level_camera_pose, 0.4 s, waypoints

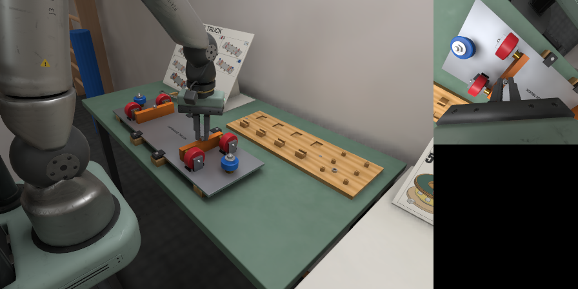R -36 370 610, 0 100 0, -99 0 12, 12. Base. Camera 423, 1 55 84, 100 -1 0
R491592403500600500401500512012 B500500500

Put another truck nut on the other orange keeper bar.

R491592402500600500404500527006 B500499500
